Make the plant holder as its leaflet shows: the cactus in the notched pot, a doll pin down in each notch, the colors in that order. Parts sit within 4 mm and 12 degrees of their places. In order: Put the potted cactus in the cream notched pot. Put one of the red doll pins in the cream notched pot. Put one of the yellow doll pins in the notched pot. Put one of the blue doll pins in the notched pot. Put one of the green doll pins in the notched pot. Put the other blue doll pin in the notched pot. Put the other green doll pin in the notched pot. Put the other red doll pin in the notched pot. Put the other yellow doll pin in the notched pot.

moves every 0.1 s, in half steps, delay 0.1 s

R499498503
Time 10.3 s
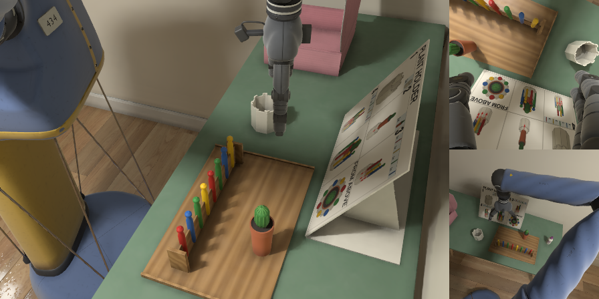C545 R518639427500600500509500600152t500408677i515590678m485590678e452523347

B500498494
B500494479
B501490463
R494496497 B501487454
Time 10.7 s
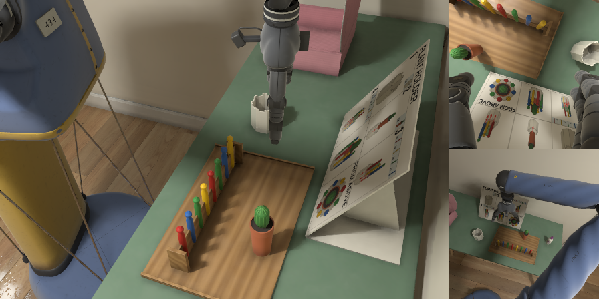C545 R515639419500600500514500599152t500408677i515590678m485590678e447523343

B500487455
B500491467
B500496484
hold
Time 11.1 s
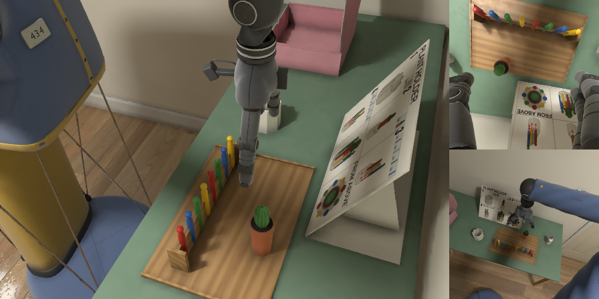C545 R504639395501600501525499597152t500408677i515590678m485590678e427523328

hold
hold
hold
hold
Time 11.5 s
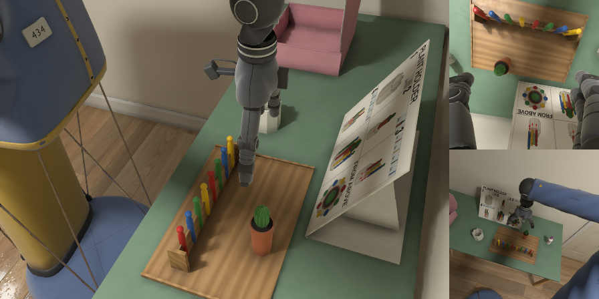C545 R505639396500600500525500597152t500408677i515590678m485590678e426523327

hold
hold
R501506492500492500500t500504500i500496500m500496500
R504516478500480500500t500512500i500488500m500488500
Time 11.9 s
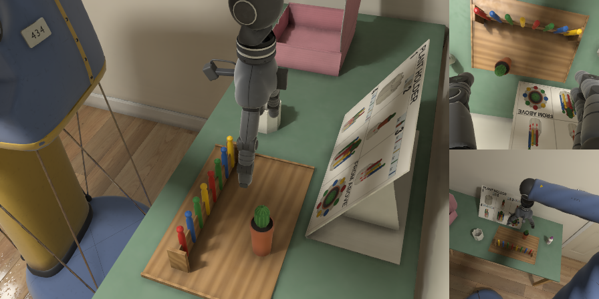C545 R505639396500600500524500597152t500408677i515590678m485590678e426523327

R509534457500462500500t500512500
R513548442500448500500t500510499i500490499m500490499e495526479
R512556440500448500500t500507499i500489499m500489499e498526480
R510550449499456498500t500506500i500489500m500489500e501530480
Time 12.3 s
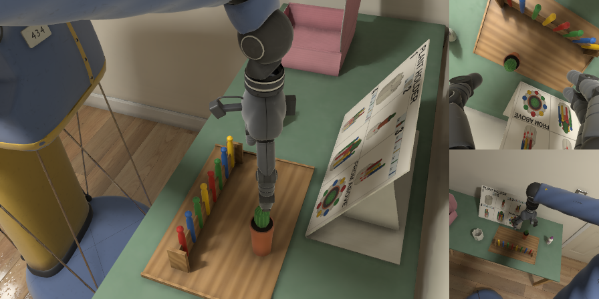C545 R507648385499600501493499600130t500423677i515575678m485575678e425527324

R506536467499470498500t500506500i500488500m500488500e502532482
R502520489499486498500t500507500i500487500m500487500e504530485
R499508498t500507500i500488500m500488500e505520489
Rt500508500i500488500m500488500
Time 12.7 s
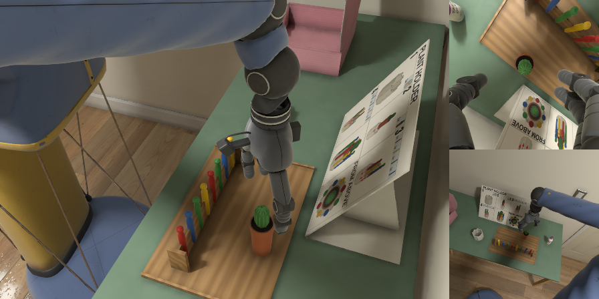C545 R509656378500600500474499596106t500431677i515560678m485560678e426533320

Rt500509500i500488500m500488500
Rt500509500i500488500m500488500
Rt500509500i500495500m500495500
Rt500510500i500495500m500495500
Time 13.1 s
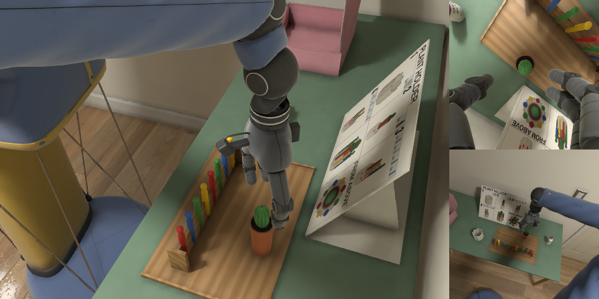C545 R509656378500600500474500597085t500440677i515547678m485547678e426533320

R498496504t500510500
R498494504t500501500i500499500m500499500
Rt500505499i500494499m500494499
Rt500503500i500499500m500499500
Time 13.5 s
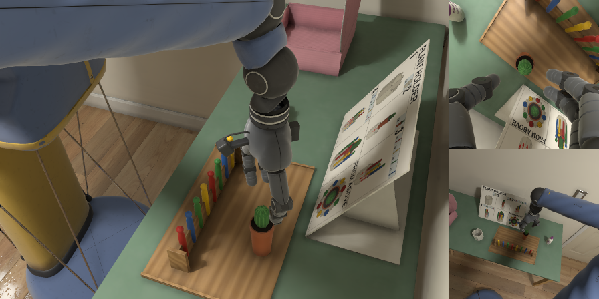C545 R508656378500600500474500597071t500450677i515543678m485543678e426533320

Rt500505500
Rt500503500i500499500m500499500
R496496501t500503500i500501500m500501500
R493496500
R490500500
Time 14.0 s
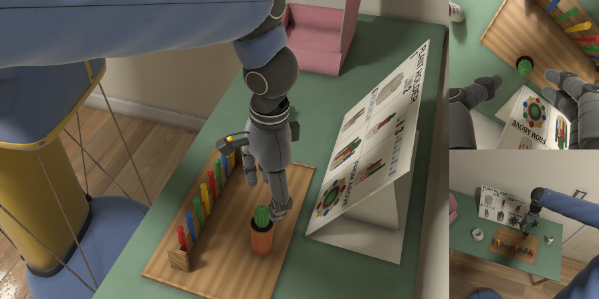C545 R508656378500600500474500597063t500455676i515541678m485541678e425533319

R487508499
R490520500
R497534502
R500546503e516540488
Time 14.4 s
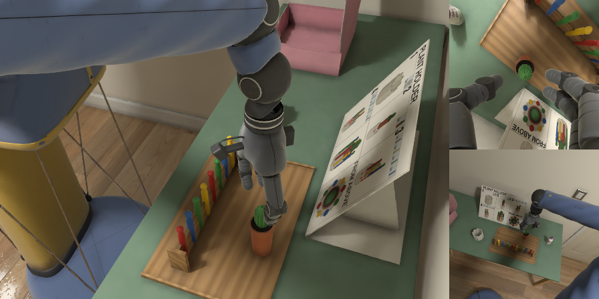C545 R506657378500600500474500597063t500456676i515542678m485542678e425535318

R500558503e519564479
R497560502e519562482
R497552502
R497536502
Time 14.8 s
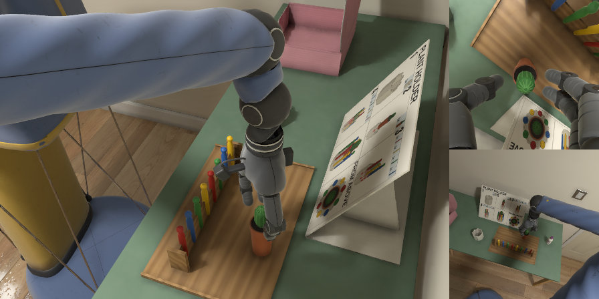C545 R506671377499600500474500597063t500456676i515542678m485542678e429545315

R497522502
R498512504t500508500i500492500m500492500
R500502503t500512500i500488500m500488500
Rt500512500i500488500m500488500
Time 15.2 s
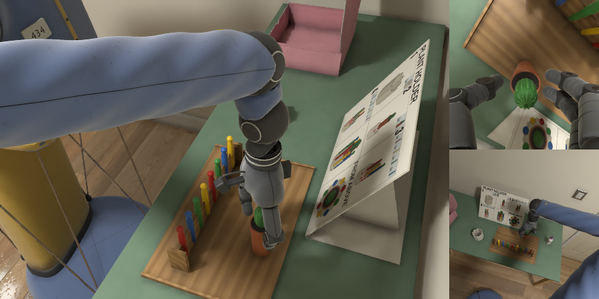C545 R506677378500600500474500597060t500458677i515541678m485541678e431549314

Rt500512500i500488500m500488500
Rt500501500i500500501m500499500
Rt500504498i500499499m500498499
Rt500508497i500496498m500495498
Rt500509497i500494498m500493498
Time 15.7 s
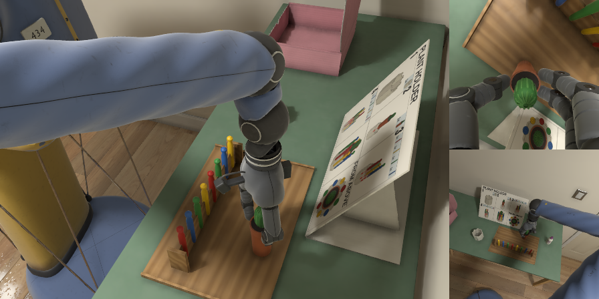C545 R506677378500600500474500597041t500467677i515531679m485531678e431549314

R498490501t500510498i500492498m500492498
R500476503
R498454504t500509498m500492498
R498428504e485468506
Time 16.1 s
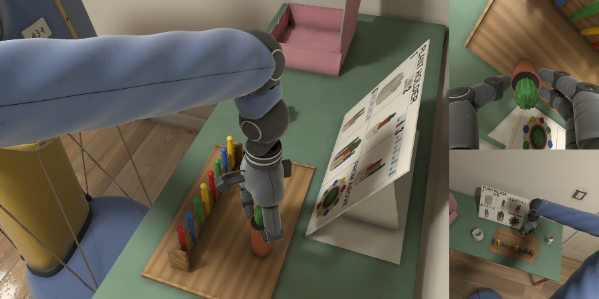C545 R506675378500600500474500597039t500469676i515531678m485531678e430548314

R499412513498496501500e485454513
R502406530498492501500e492450520
R503418557500486500500e509456530
R504442583500480500500e529462541
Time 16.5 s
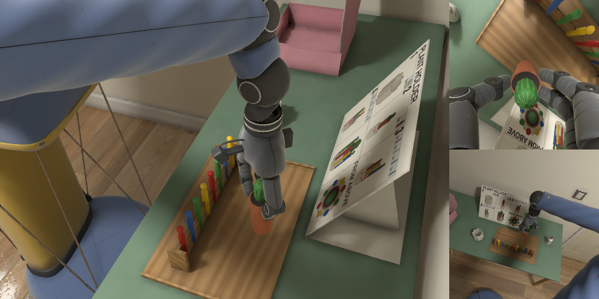C545 R506658380500600500471500596039t500469676i515531678m485531678e426538317

R506466606498474501500e551470555
R506484623500468503500e565478564
R506494633501466502500e571484570
R506498633502466499500e571488572
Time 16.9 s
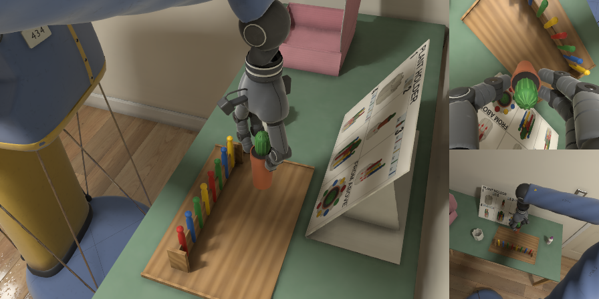C545 R508650403500600499453501588039t500469676i515531678m485531678e437530330

R505498636502466499500e571490580
R507498637503466500500e570492585
R507498635503466500500e565494589
R505498636503466500500e562494591
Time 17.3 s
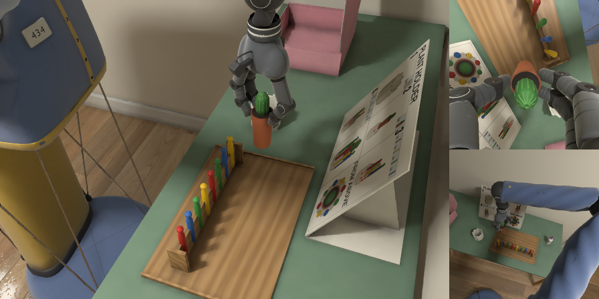C545 R510650432500600499431501573039t500469676i515531678m485531678e453526349

R503500633502466499500e557496594
R505498631502466499500e552498598
R505498619503470500500e543502589
R504496600502476499500e534502576
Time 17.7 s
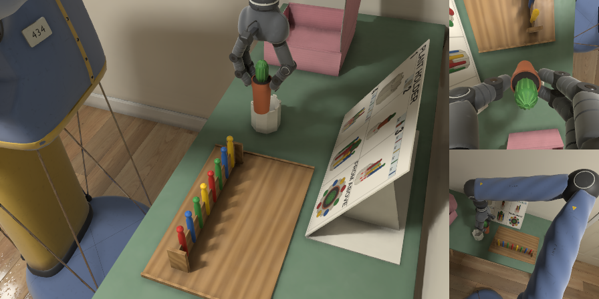C545 R511650461500600499415500552039t500469676i515531678m485531678e466524373

R502498572502482499500e524502554
R500498544502488499500
R499500523502494499500
R500506510
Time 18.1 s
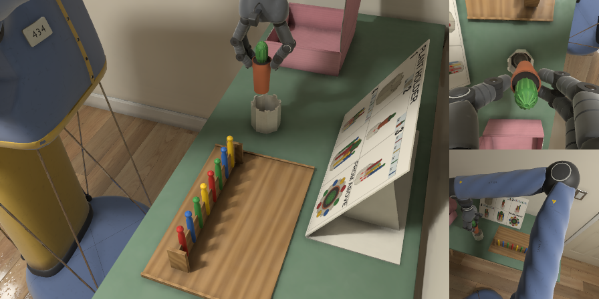C545 R512650478500600499408500539039t500469676i515531678m485531678e471523387

R500506503
R500502503
hold
hold
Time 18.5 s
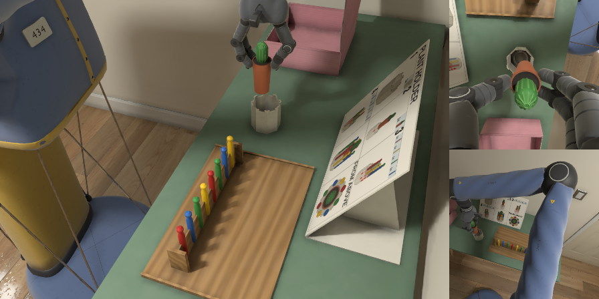C545 R513652479500600500408500538039t500469676i515531678m485531678e472524387

hold
R503498498
R509498491
R510500490
R510506493
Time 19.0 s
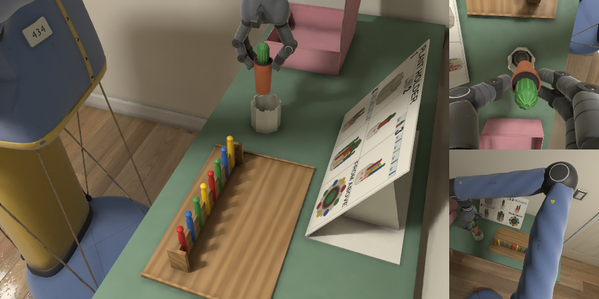C545 R514652478500600500408500538039t500469676i515531678m485531678e472525386

R505514497
R500522500
R497532502
R498538504
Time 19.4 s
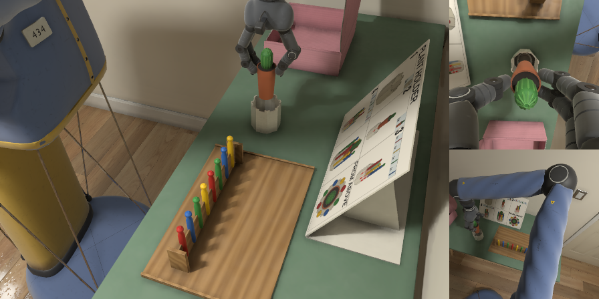C545 R515655476500600500408500538039t500469676i515531678m485531678e474527386

R498546504e517530500
R498550501502500499500e517532500
R498546501
R498540501
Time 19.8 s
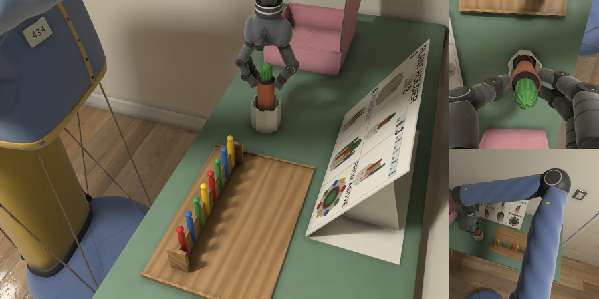C545 R515666477500600500408500538039t500469676i515531678m485531678e477533386

R497532502
R498524504
R500516503
R498510501t500507498i500494499m500494499
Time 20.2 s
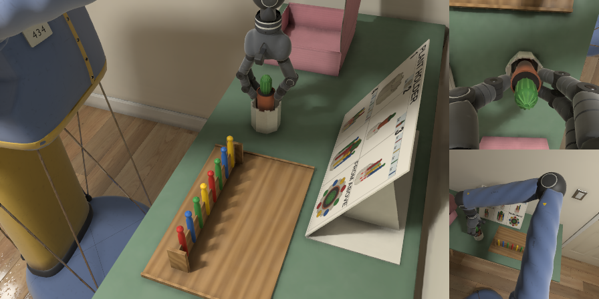C545 R515673476500600500408500538039t500469676i515531678m485531678e480539387

R498502501t500502500i500498500m500498500
Rt500499500i500501500m500501500
Rt500498500i500502500m500502500
Rt500497500i500503500m500503500
Rt500496500i500504500m500504500
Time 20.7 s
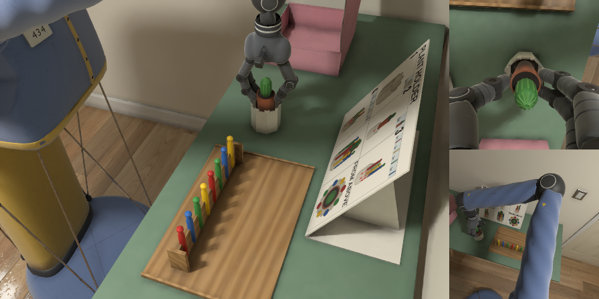C545 R515675477500600500408500538042t500467677i515532678m485532678e481540387

Rt500494500i500505500m500505500
Rt500496500m500503500
hold
Rt500499500
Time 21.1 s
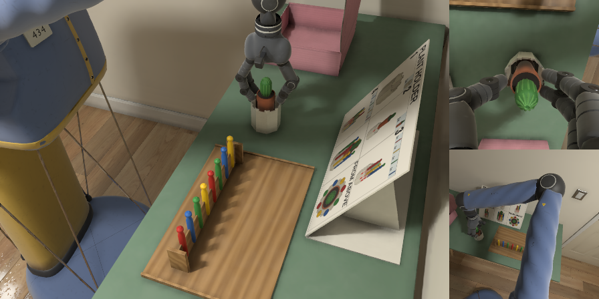C545 R515675476500600500408500538053t500462677i515537678m485537678e481540387

R500496503
R500486503
R498472501
R497446502e483468497
R497426502t500504500i500496500m500496500e476456497
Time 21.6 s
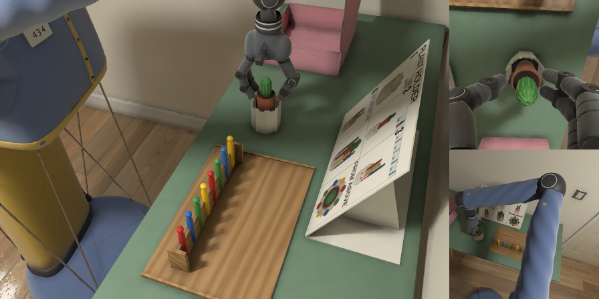C545 R515673476500600500408500538054t500461677i515538678m485537678e480538386

R498424501t500512500i500488500m500488500e475456496
R498432497498498501500t500512500i500488500m500488500
R490450483498494501500t500512500i500488500m500488500
R482474464500490500500t500501500i500499500m500499500
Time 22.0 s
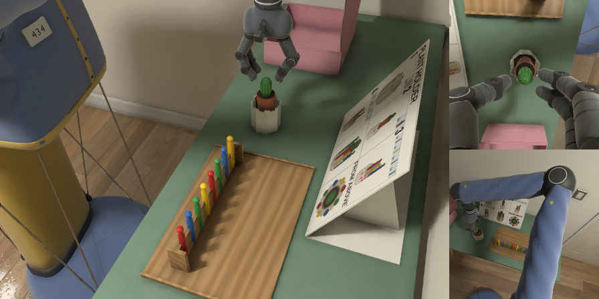C545 R515657476501600500407500538035t500470677i515529678m485528678e474528385

R469490439500484500500t500504499i500497499m500496499
R458496417498480501500t500504500i500496500m500496500e459488428
R451496403498476501500m500495500e447488415
R447496393498472501500t500504500i500496500m500495500e439492403
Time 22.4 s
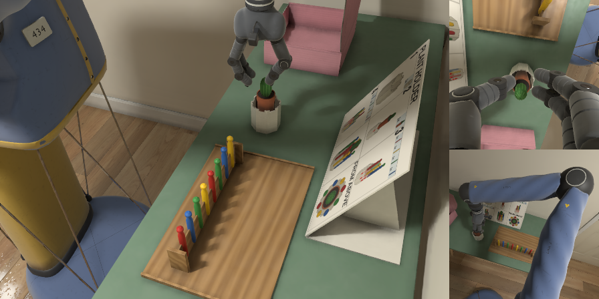C545 R510654465501600500404501529026t500475676i515524678m485524678e466524372

R444498390500470503500i500499500m500498500e432494401
R446496389498470501500t500505498i500496499m500496499e427496400
R446498389498472501500t500501500i500499500m500499500e423500405
R446498389498472501500t500504499i500497499m500497499e417502407
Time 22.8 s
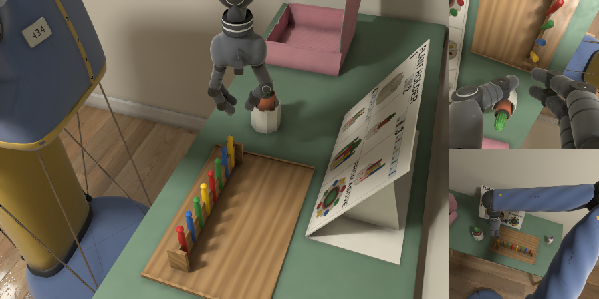C545 R498653441500600501400500507017t500480676i515520678m485519678e450522350

R444496390498470501500t500499500i500499500m500499500e411508409
R445496387498470501500t500499501m500501501e406514412
R444500386498472501500m500501501e400520414
R446504389498472501500e401526418
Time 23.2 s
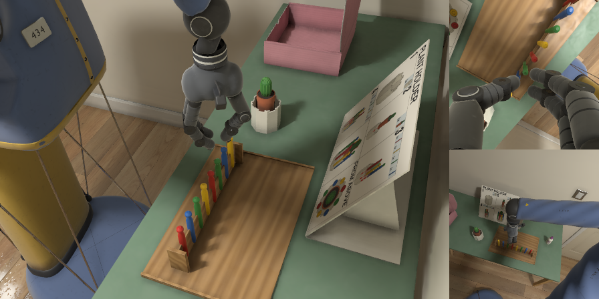C545 R484653412500600501402501481013t500482676i515518678m485517678e429524329

R446518389496472501500e406538422
R447532393496472501500e411556423
R457542411498476501500e429584423
R465546429498482501500e445582436
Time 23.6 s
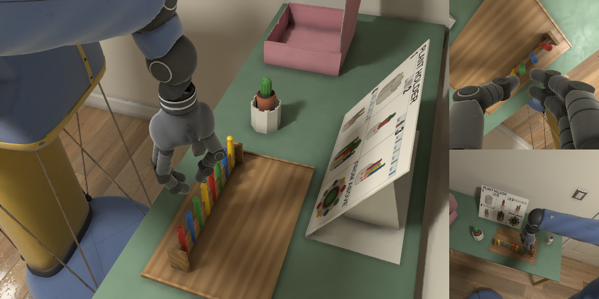C545 R472658387500600501408501460014t500481677i515518678m485518678e407532310

R475536451496488501500
R485520472496492501500
R493506490
hold
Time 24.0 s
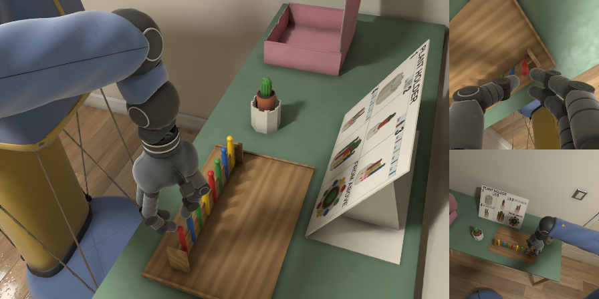C545 R466666375500600501413500451014t500481677i515518678m485518678e398544301

hold
R503502500
R507506500
R507514500
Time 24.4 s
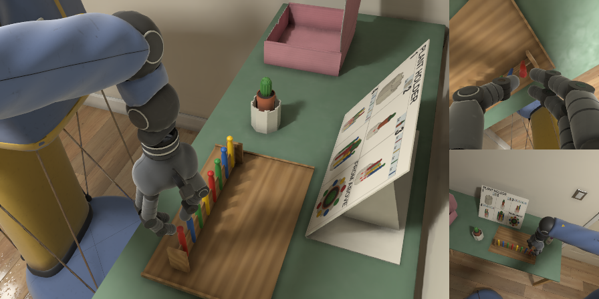C545 R466667375500600500413500451014t500481677i515518678m485518678e399545301

R506520501
R504522502
R501520502
R500514503
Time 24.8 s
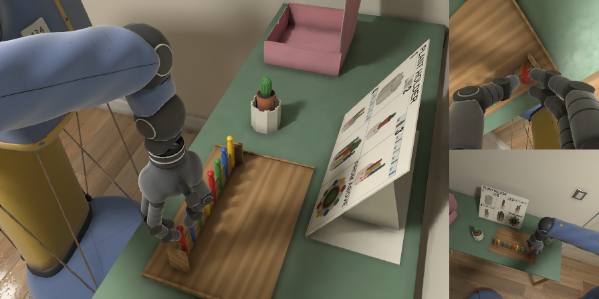C545 R468671374499600500413499451014t500481677i515518678m485518678e401547301

R500506503t500505500i500497501m500495500
Ri500496501m500494500
Rt500505500i500495500m500494500
Rt500505500i500494500m500494500
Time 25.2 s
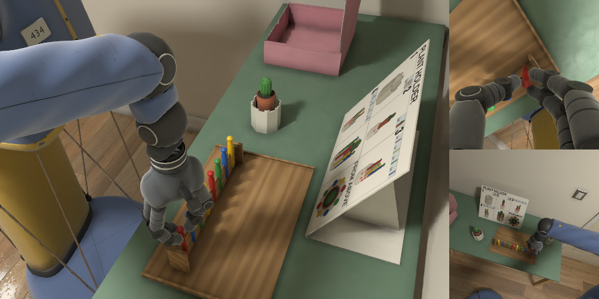C545 R468674374500600500413499451008t500485677i515516679m485514679e402548301

Rt500505500i500494500m500494500
Rt500501499i500499499m500498499
R498496504t500501499i500499499
R498484504
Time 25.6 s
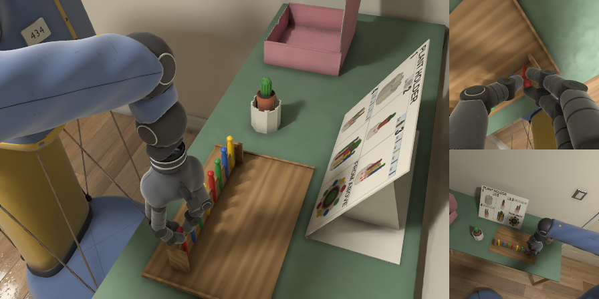C545 R468674374500600500413500451001t500487677i515512679m485510679e402548301

R500468503m500499499e484488499
R500442503e474474501
R498418504e466466504
R502406513500504500500e473460510
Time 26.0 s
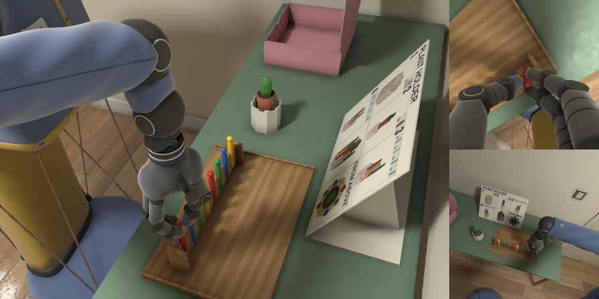C545 R468667374500600500413500451001t500487677i515512678m485510678e399545301

R508400526500510500500e485454518
R521400547498518501500e512444531
R532406570500526503500e536436548
R545422598501536502500e561434562
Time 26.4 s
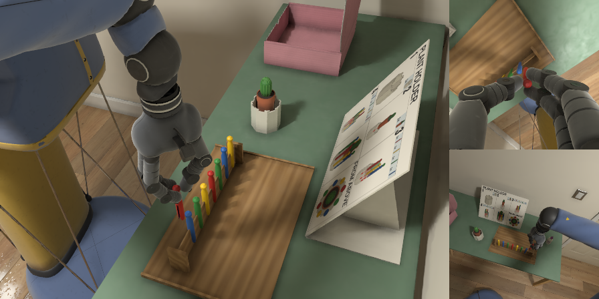C545 R470646380501600500409501458001t500487677i515512678m485510678e397533306

R550440616500546500500e582442572
R553466624500550500500e597458576
R553490624501548502500e602476575
R553500624503550500500e601486578
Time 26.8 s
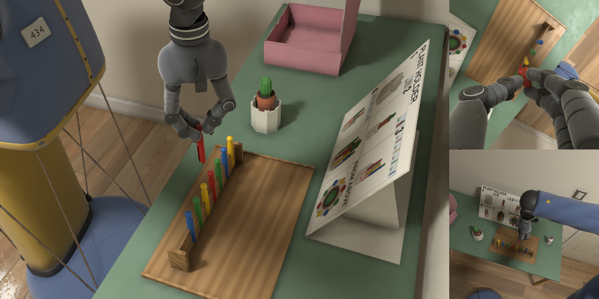C545 R481632403500600499401500489001t500487677i515512678m485510678e415519323

R554500626502550499500e599492582
R553500627502550499500e596498584
R553500627502550499500e591504587
R555500626502550499500e588508590
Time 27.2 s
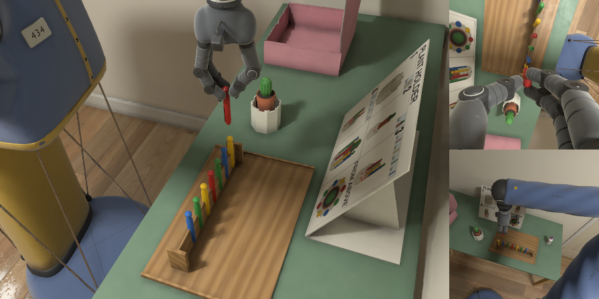C545 R494632430499600499404500527001t500487677i515512678m485510678e438515344

R554502626502550499500e583512590
R554502626502550499500e578514597
R553502624502550499500e574518597
R550502619500546497500e566522593
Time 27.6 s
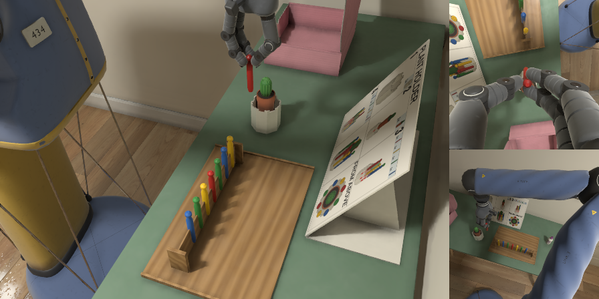C545 R505632454499600499418500558001t500487677i515512678m485510678e457515367

R546510610500544497500e561528589
R538526588502536499500e551534569
R527542562502524499500
R515560536500514497500
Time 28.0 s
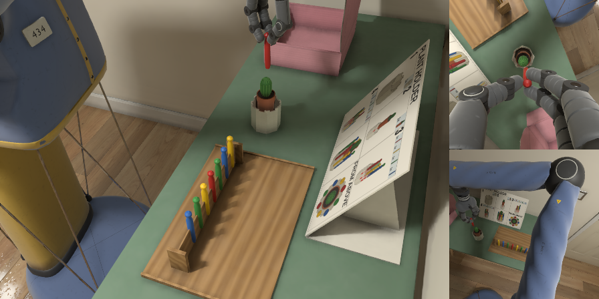C545 R517635480499600499445500584001t500487677i515512678m485510678e470520388

R506572515500508497500
R499570506
R498558504
R498542504e513526498
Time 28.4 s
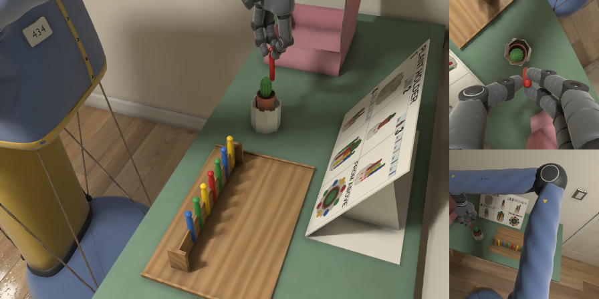C545 R519650485499600499451500587001t500487677i515512678m485510678e477530392

R498524501
R498508501
hold
hold
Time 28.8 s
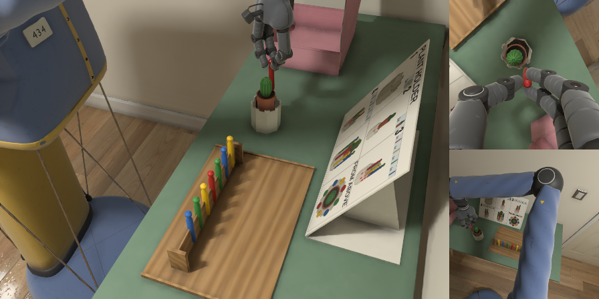C545 R519656485500600499451500587001t500487677i515512678m485510678e479533392

hold
R498500501498500501500
R497504500496500505500
R498506501496500508500
R498508501496500505500
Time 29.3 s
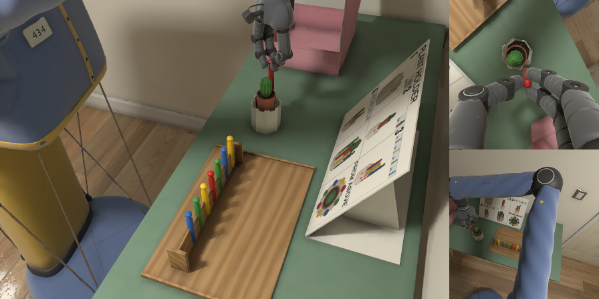C545 R519657485498600498451500587001t500487677i515512678m485510678e479534393

R498510501497500502500
R498508501
R498508501498500501500
R498508501
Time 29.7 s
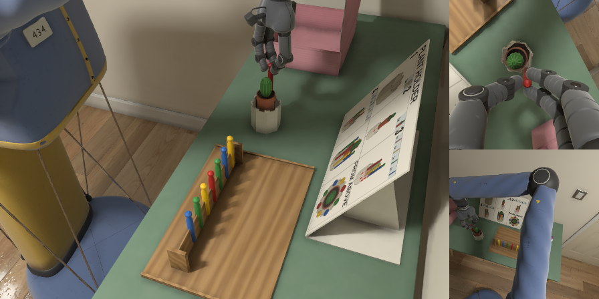C545 R519659484495600496451501587001t500487677i515512678m485510678e481535395

R500508503
R500508503
R498508501
R498504501
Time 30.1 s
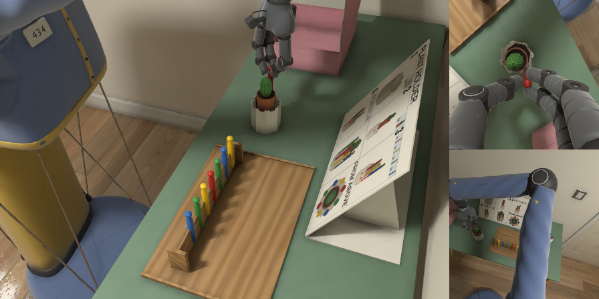C545 R519662484495600496451501587001t500487677i515512678m485510678e482536396

hold
hold
R497502502
R495508503
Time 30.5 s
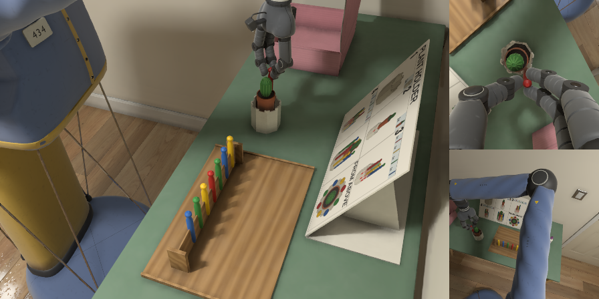C545 R519662484495600496451501587001t500487677i515512678m485510678e482537396

R497516502
R497522502
R498518501
R500510503
